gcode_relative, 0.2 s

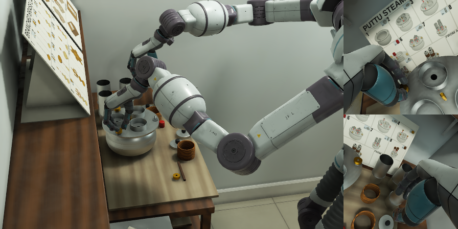R 782 -271 204, -1 0 -100, 100 6 -1, 32, tips 21 31 153, 34 84 155, 9 84 154. L 820 56 163, 0 1 -100, -93 -36 0, 8, tips 22 -43 153, 34 -73 155, 9 -69 152. Base. Camera 452 1608 1174, 10 -85 -52, -99 -12 1

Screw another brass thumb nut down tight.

T2 G91 G1 X-0.3 Y1.4 Z-0.7 A0.1 B-0.3 C-23.4 S10.2
T2 M100 (middle) -0.2 -1.3 0.8
